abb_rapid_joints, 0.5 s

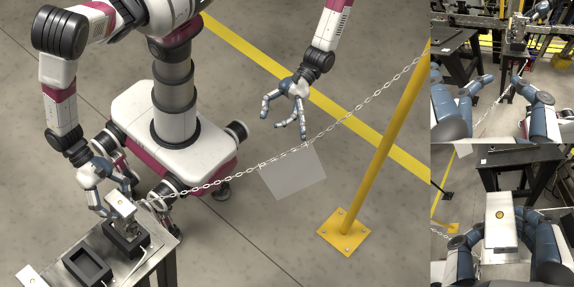R joints 151 37 -55 132 -66 55 97, 370 -523 184, 78 0 -63, -1 -100 -1, 34, tips 0 -28 145, 23 25 146, 0 25 146, -23 24 146. L joints 109 24 30 108 73 -38 -77, 465 -29 179, 6 -95 -29, -100 -7 -1, 30, tips 0 25 145, 23 -103 129, 0 -22 146, -23 -102 129. Torso joints 326. Camera 1008 -914 1552, -36 43 -83, 73 68 4
T_ROB_R: MoveAbsJ [151.0,36.8,-54.8,131.5,-66.3,54.9,97.2], vmax, fine, tool0;
T_ROB_R: g_MoveTo 34.5;
T_ROB_R: Set_thumb [0.0,-27.6,144.6];
T_ROB_R: Set_index [23.0,24.8,146.5];
T_ROB_R: Set_middle [0.0,24.5,145.5];
T_ROB_R: Set_ring [-23.0,24.3,146.2];
T_ROB_L: MoveAbsJ [108.6,23.6,30.3,107.6,72.9,-38.4,-77.2], vmax, fine, tool0;
T_ROB_L: g_MoveTo 29.6;
T_ROB_L: Set_thumb [0.0,24.8,145.1];
T_ROB_L: Set_index [23.0,-102.6,129.0];
T_ROB_L: Set_middle [0.0,-22.5,146.3];
T_ROB_L: Set_ring [-23.0,-102.3,129.1];
Set_torso [326.2];

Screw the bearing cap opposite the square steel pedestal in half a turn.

T_ROB_R: MoveAbsJ [147.9,40.3,-52.6,130.3,-64.1,55.9,93.7], vmax, fine, tool0;
T_ROB_R: g_MoveTo 19.4;
T_ROB_R: Set_thumb [0.0,3.3,132.1];
T_ROB_R: Set_index [23.0,4.5,139.4];
T_ROB_R: Set_middle [0.0,9.9,141.0];
T_ROB_R: Set_ring [-23.0,3.2,138.8];
T_ROB_L: MoveAbsJ [108.7,23.7,30.3,107.7,72.8,-38.4,-77.2], vmax, fine, tool0;
T_ROB_L: Set_thumb [0.0,24.2,145.0];
T_ROB_L: Set_index [23.0,-102.4,129.2];
T_ROB_L: Set_middle [0.0,-22.1,146.2];
T_ROB_L: Set_ring [-23.0,-102.4,129.0];
